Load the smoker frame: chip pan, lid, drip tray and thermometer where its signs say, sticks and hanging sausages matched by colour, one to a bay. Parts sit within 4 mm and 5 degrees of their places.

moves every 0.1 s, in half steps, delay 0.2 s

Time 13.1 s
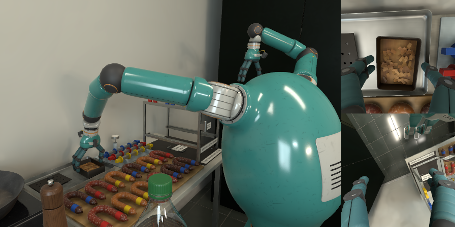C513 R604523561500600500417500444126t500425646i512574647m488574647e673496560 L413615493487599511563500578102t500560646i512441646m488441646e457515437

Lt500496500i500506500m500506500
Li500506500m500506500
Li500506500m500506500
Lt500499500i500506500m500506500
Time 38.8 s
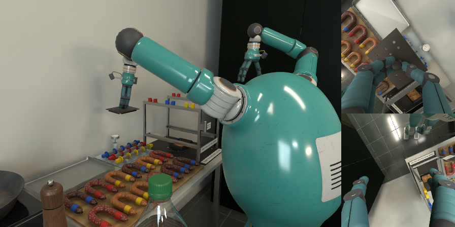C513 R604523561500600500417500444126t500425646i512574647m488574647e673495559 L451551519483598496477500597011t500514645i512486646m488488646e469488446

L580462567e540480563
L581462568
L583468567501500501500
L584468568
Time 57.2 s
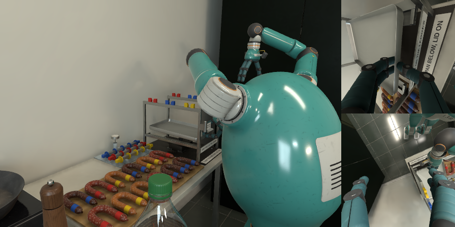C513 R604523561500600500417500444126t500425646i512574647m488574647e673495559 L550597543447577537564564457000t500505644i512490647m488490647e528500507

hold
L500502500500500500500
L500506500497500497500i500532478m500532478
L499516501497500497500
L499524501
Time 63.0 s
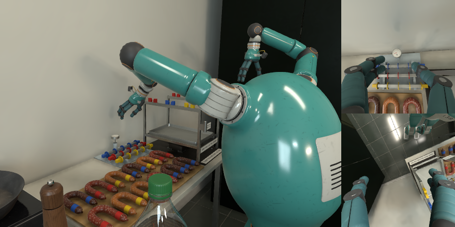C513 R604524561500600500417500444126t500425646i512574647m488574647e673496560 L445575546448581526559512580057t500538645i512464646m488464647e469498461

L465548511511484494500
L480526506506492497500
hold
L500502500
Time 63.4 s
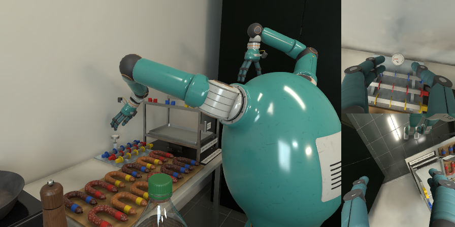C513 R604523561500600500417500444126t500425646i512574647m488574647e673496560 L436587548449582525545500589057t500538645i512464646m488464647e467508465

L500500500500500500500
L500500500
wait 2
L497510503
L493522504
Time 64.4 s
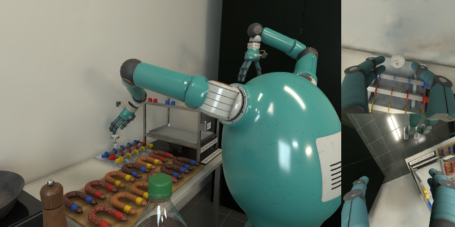C513 R604523561500600500417500444126t500425646i512574647m488574647e673496560 L433594550449582525544500590057t500538645i512464646m488464647e467512468

L490528507
L494516503
L497506500
hold
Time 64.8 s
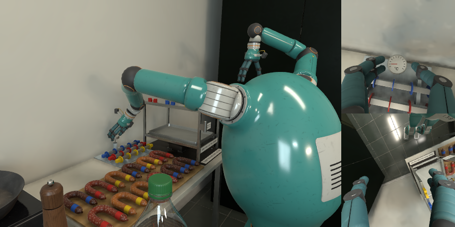C513 R604523561500600500417500444126t500425646i512574647m488574647e673496560 L430602551448582526544500590057t500538645i512464646m488464647e467518471

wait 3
Lt500495500i500505500m500505500
hold
Lt500495500m500505500
Lt500495500i500505500m500506499
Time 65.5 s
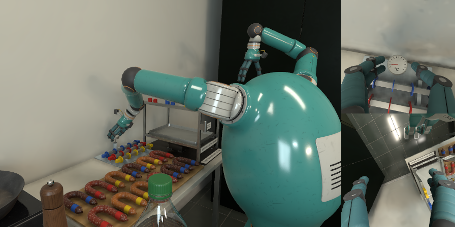C513 R604523561500600500417500444126t500425646i512574647m488574647e673496560 L430603551448582526544500590055t500537645i512465646m488465647e467519471

Lt500495500i500505500m500506499
Lt500495500i500505500m500505500
Lt500495500i500505500m500505500
Lt500501500i500505500m500499500
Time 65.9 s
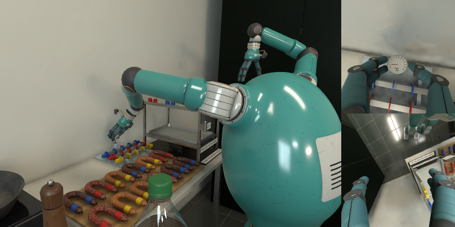C513 R604523561500600500417500444126t500425646i512574647m488574647e673496560 L430603551448582526544500590042t500530645i512471646m488472646e467519471

Lt500497499i500502499m500502499
Lt500490497i500506498m500507498
Lt500484495i500509497m500512497
Lt500488497i500508498m500509498
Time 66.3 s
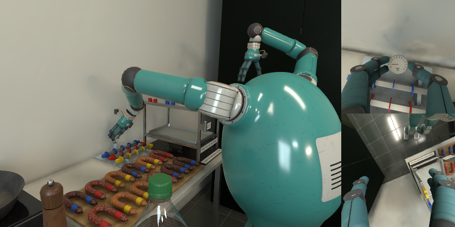C513 R604523561500600500417500444126t500425646i512574647m488574647e673496560 L430603551448582526544500590040t500529645i512473647m488472647e467519471

L500494500m500510498
L500486500
L500470500
L500454500
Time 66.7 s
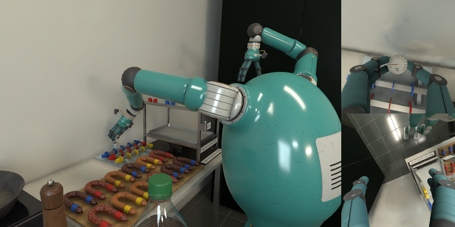C513 R604523561500600500417500444126t500425646i512574647m488574647e673496560 L430602551448582526544500590037t500527645i512474646m488473646e467519471

L500440500
L501430499e504458487
L514424497
L531418491
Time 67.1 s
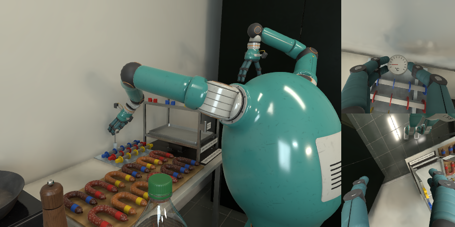C513 R604523561500600500417500444126t500425646i512574647m488574647e673496560 L430593551448582526544500590037t500527645i512474646m488473646e467514469

L550420484499498499500
L565424481
L574430479t500488497i500509498m500511498
L580434476500500500500t500486496i500511497m500512497
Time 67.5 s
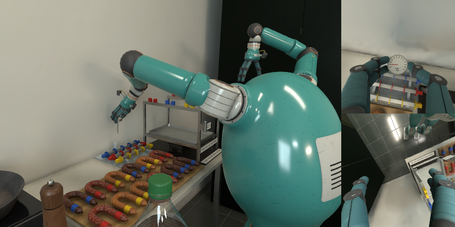C513 R604523561500600500417500444126t500425646i512574647m488574647e673495559 L436576549448582526544500590037t500527645i512474646m488473646e468503464

L583436476t500485496i500512497m500513497e516450480
L586440476
L587444478
L587446478
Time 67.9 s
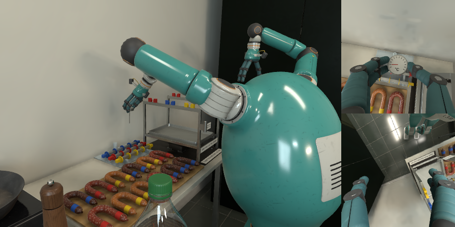C513 R604523561500600500417500444126t500425646i512574647m488574647e673495559 L454561544448582526544500590036t500527645i512474646m488473647e470493459

L587444478
L588446476
L590450475e531458499
L590450475
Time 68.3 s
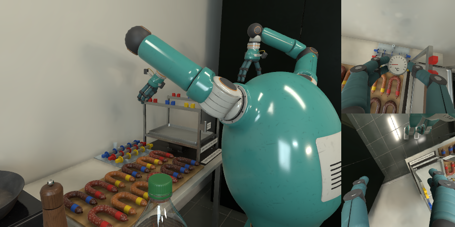C513 R604523561500600500417500444126t500425646i512574647m488574647e673495559 L473548539448581526544500590036t500527645i512474646m488474647e475484457

L593450475
L594452476501500499500
L595456475
L594458473e548460510
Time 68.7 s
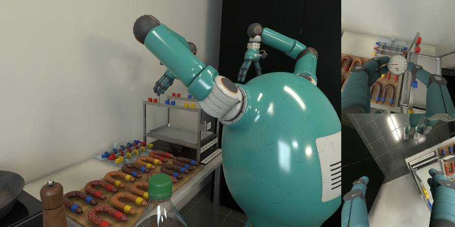C513 R604523561500600500417500444126t500425646i512574647m488574647e673496560 L492537534448581526545500590036t500527645i512474646m488474647e482476458

L595464472e554460510
L598472472e556464514
L600484470e559470520
L601490469e563470518
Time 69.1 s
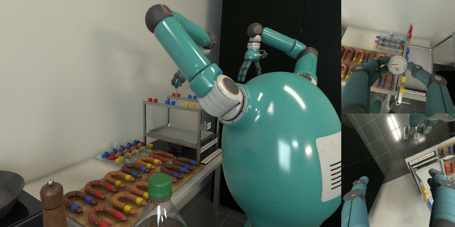C513 R604523561500600500417500444126t500425646i512574647m488574647e673495559 L513528528448581526545500590036t500527645i512474646m488474647e492467460

L594516468e551488534
L585540465e541502544
L566562468
L537584475
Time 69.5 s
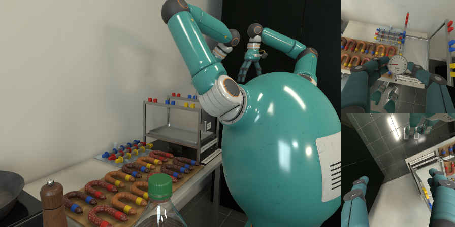C513 R604523561500600500417500444126t500425646i512574647m488574647e673496560 L534527521448581526544500590036t500527645i512474646m488474647e505462465

L518576484500500497500
L505556491
L500532497
L500514500
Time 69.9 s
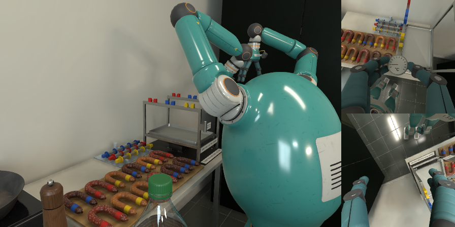C513 R604523561500600500417500444126t500425646i512574647m488574647e673496560 L544542515448582526544500590036t500527645i512474646m488474647e511464474

L500502500
hold
hold
hold
L497506500503500500500
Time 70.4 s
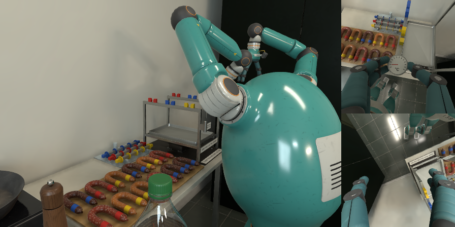C513 R604523561500600500417500444126t500425646i512574647m488574647e673496560 L544547514449582525544500590036t500527645i512474646m488474647e512466476

L496514502504500498500
L496528502
L496540502503500500500
L497546500
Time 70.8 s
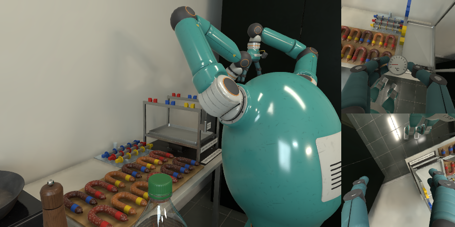C513 R604523561500600500417500444126t500425646i512574647m488574647e673496560 L544549515449582527544498590036t500527645i512474646m488474647e511466477

L500546500e513514524
L501546501e515516525
L499546501e512518525
L499540501
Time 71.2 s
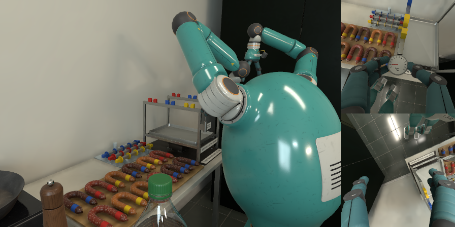C513 R604523561500600500417500444126t500425646i512574647m488574647e673496560 L543559515449582527544497590036t500527645i512474646m488474647e513469482

L500530500
L500520500
L500512500
hold
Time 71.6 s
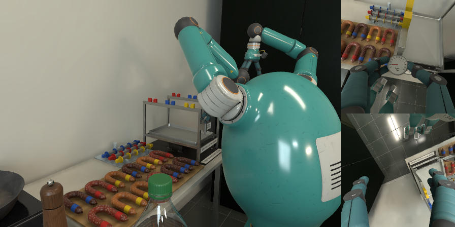C513 R604523561500600500417500444126t500425646i512574647m488574647e673495559 L543567515449582527544497590036t500527645i512474646m488474647e515473486

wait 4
Lt500492498i500506499m500507498
Lt500500499i500501500m500501500
Lt500501500i500499500m500498500
Lt500503500i500497500m500497500
Lt500503500i500496500m500496500
Lt500508500i500492500m500492500
L500502500
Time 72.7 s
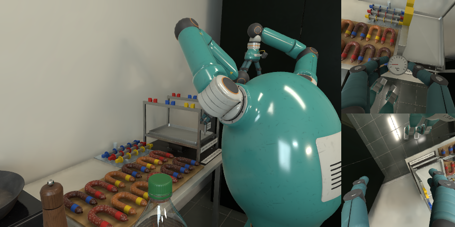C513 R604523561500600500417500444126t500425646i512574647m488574647e673495559 L543567515449582527544497590040t500529645i512472646m488471647e515474487

Lm500495500
Lm500498500
hold
hold
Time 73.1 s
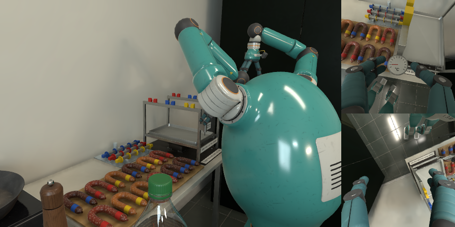C513 R604523561500600500417500444126t500425646i512574647m488574647e673495559 L543568515449582527544497590055t500537645i512465646m488464647e515474487

hold
L504492498t500492500i500508500m500508500
L513480495t500488500i500512500m500512500
L524464489t500488500i500512500m500512500
L529450486499498499500t500489500i500511500m500511500
L524444492503488491500t500496499i500503499m500504499
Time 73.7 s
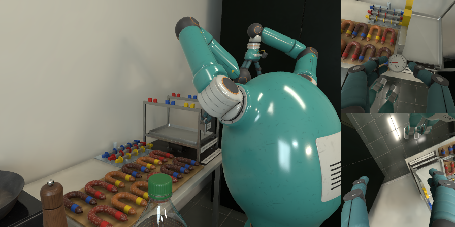C513 R604523561500600500417500444126t500425646i512574647m488574647e673495559 L545565514449582527544497590040t500529645i512472647m488472647e516473487

L510444504505478483500t500498500i500502500m500503500
L489446520505472477500t500497499i500502499m500503499
L470448532505470477500t500491497i500507498m500507498
L453454538505470477500t500499500i500501500m500501500e439502462
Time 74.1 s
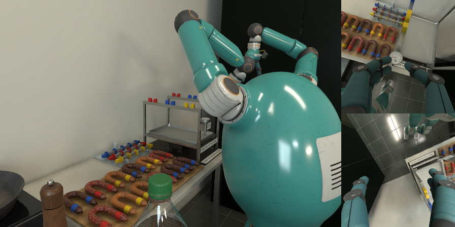C513 R604523561500600500417500444126t500425646i512574647m488574647e673495559 L549553513453585524534492594027t500522645i512478646m488479646e515468481

L439460539505470477500t500496499i500504499m500504499
L426472535505470477500t500503502i500499501m500498501
L416482528505468477500t500498500i500502500m500502500
L407496517506468479500t500503501i500497501m500498501
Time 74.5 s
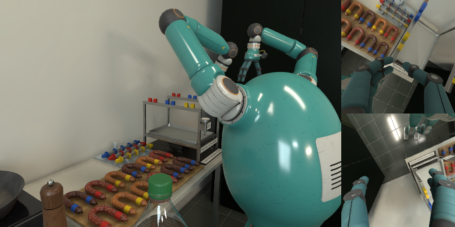C513 R604523561500600500417500444126t500425646i512574647m488574647e673496560 L538543521464592518509485598018t500518644i512482645m488483645e501469473

L403506507506470479500t500502501i500499501
L400520502506470479500
L399534496505470477500e435540438
L401548494505470477500
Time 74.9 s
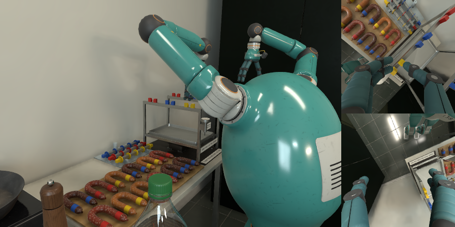C513 R604523561500600500417500444126t500425646i512574647m488574647e673496560 L518543525477596514483481597021t500520645i512481646m488482646e485476463

L404556494506472479500
L406566494505472480500
L411570496504474481500
L415574497505474483500
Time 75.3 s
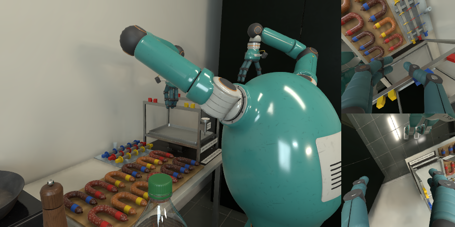C513 R604523561500600500417500444126t500425646i512574647m488574647e673496560 L497554524491598515458483589022t500520645i512481647m488481646e471486450

L418578497507474481500e474544467
L419580495505474480500e478542474
L421580494504476481500e481542482
L422582495505476483500
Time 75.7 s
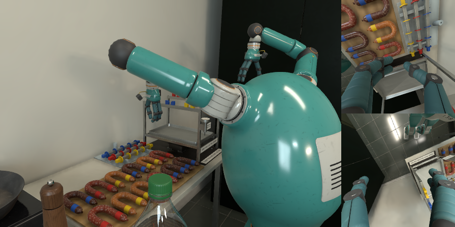C513 R604523561500600500417500444126t500425646i512574647m488574647e673496560 L479571523502598517439487578022t500520645i512481647m488481646e464497442

L424582497505476483500
L426580496505476483500
L433572498505478483500
L450554497504484487500
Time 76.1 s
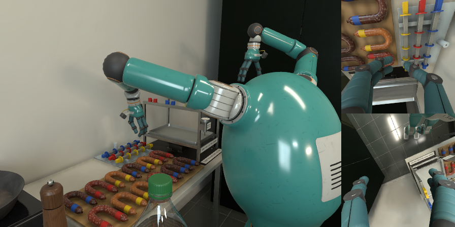C513 R604523561500600500417500444126t500425646i512574647m488574647e673496560 L462589522512597522424495565022t500520645i512481647m488481646e460507439

L469536498503490494500
L486516500501494499500
hold
hold
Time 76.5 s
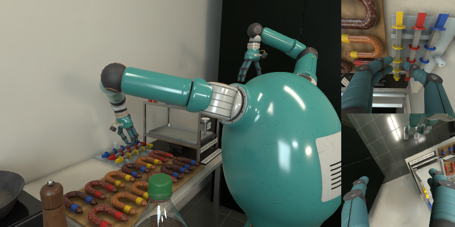C513 R604523561500600500417500444126t500425646i512574647m488574647e673496560 L453599522517595526417500557022t500520645i512481647m488481646e458515439

L500500500
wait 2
L503510503
L506522505
L509540508
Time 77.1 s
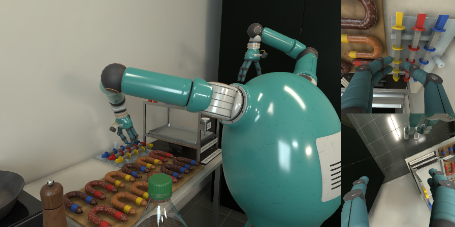C513 R604523561500600500417500444126t500425646i512574647m488574647e673496560 L453599522517595526417500556022t500520645i512481647m488481646e458515440

L509552511501500499500
L509552511
L509544508
L506530505
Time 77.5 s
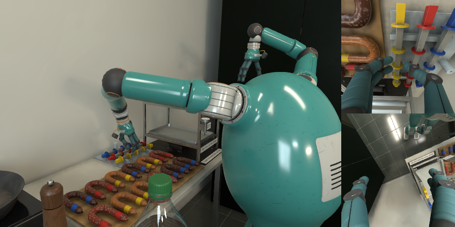C513 R604523561500600500417500444126t500425646i512574647m488574647e673496560 L455609524518595526417500556022t500520645i512481647m488481646e457519443

L502516504
L500506503
hold
hold
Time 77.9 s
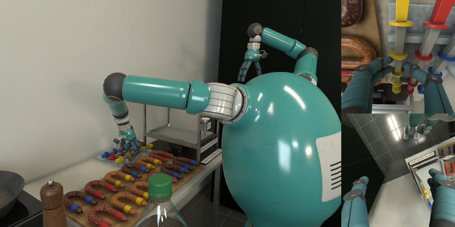C513 R604523561500600500417500444126t500425646i512574647m488574647e673496560 L456614525518595526417500556022t500520645i512481647m488481646e457523445

L501500499
hold
L500500500
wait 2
Lt500496500i500504500m500504500
Lt500495500i500505500
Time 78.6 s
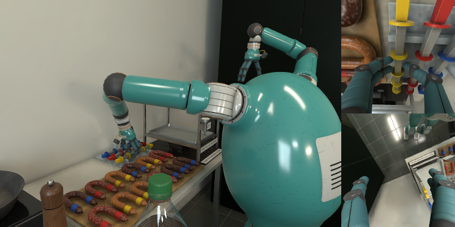C513 R604523561500600500417500444126t500425646i512574647m488574647e673496560 L456614525518595526417500556022t500520645i512481647m488481646e457523446

Lt500495500i500505500m500505500
Lt500495500i500505500m500505500
Lt500495500i500505500m500505500
Lt500501500i500501500m500505500
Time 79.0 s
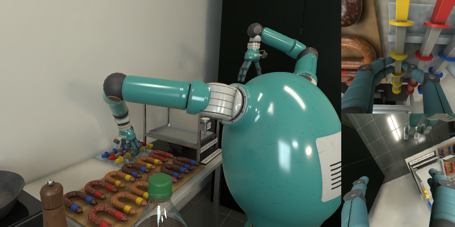C513 R604523561500600500417500444126t500425646i512574647m488574647e673496560 L456614525518595526417500556013t500516645i512486647m488485646e457523446

Lt500493497i500506498m500505498
Lt500484493i500511495m500510495
Lt500477489i500516493m500514493
L497492497t500479489
L496480493t500479490i500516493m500516494
L491458486m500516493e501472482
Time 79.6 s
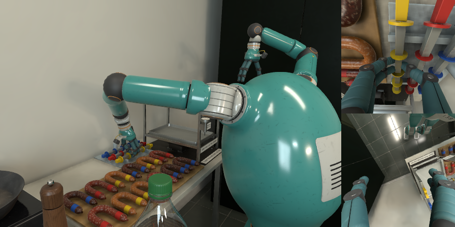C513 R604523561500600500417500444126t500425646i512574647m488574647e673496560 L456614525518595526417500556008t500513645i512488647m488488646e457523446

L488440481t500480490
L489420473
L499410469
L506400470
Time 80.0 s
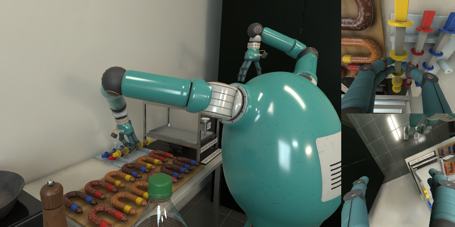C513 R604523561500600500417500444126t500425646i512574647m488574647e673495559 L454604522518595526417500556008t500513645i512488646m488488647e457518441

L515398470
L520398473
L526398475
L530400476
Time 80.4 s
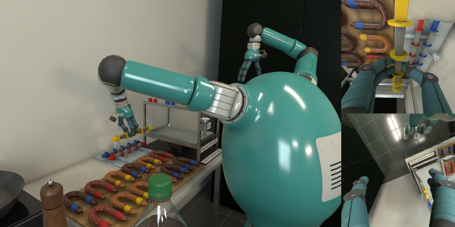C513 R604523561500600500417500444126t500425646i512574647m488574647e673495559 L455582515517595526417500556008t500513645i512488646m488488647e459509430

L536400479
L542402485e513472477
L548404490e514470485
L558412500e511472500
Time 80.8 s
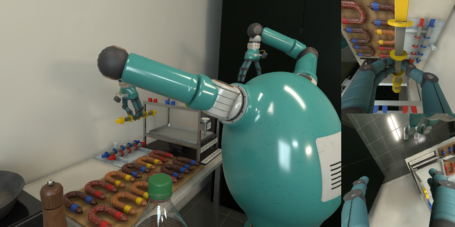C513 R604523561500600500417500444126t500425646i512574647m488574647e673495559 L463560510517595526417499556008t500513645i512488646m488488647e461503421

L570422511e509474514
L580436526e509470531
L587454538e508472544
L592468548e512468555
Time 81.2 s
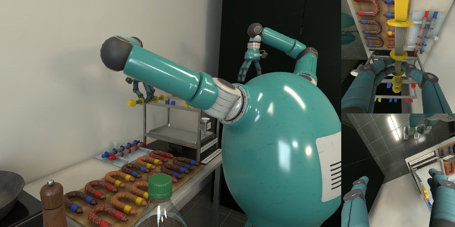C513 R604523561500600500417500444126t500425646i512574647m488574647e673496560 L476542511517595526417499556008t500513645i512488646m488488647e464496421

L593478552
L592486554
L591496555
L591498558
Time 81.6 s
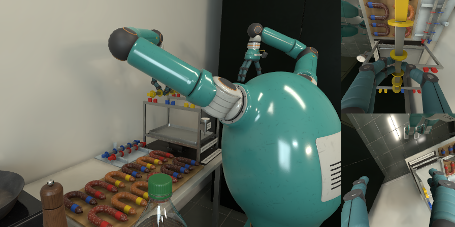C513 R604523561500600500417500444126t500425646i512574647m488574647e673495559 L496536521517595525418500557008t500513645i512488646m488488647e466489433

L591500558e536470575
L592508557
L592514554503500500500
L586520551
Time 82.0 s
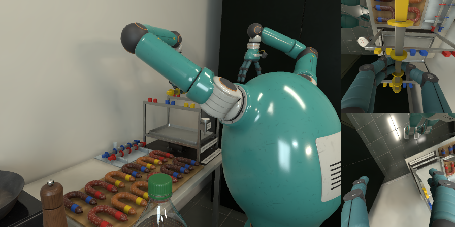C513 R604524561500600500417500444126t500425646i512574647m488574647e673495560 L516536533518595525418500557008t500513645i512488646m488488647e472484450

L578526546
L556524534
L536518520
L517508508
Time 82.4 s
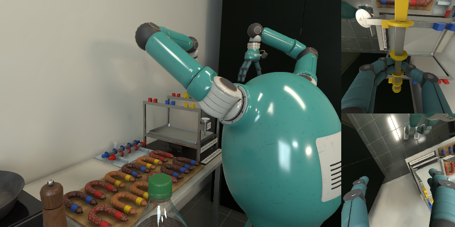C513 R604523561500600500417500444126t500425646i512574647m488574647e673496560 L534541544518595525418500557008t500513645i512488646m488488647e481481466

hold
hold
hold
hold
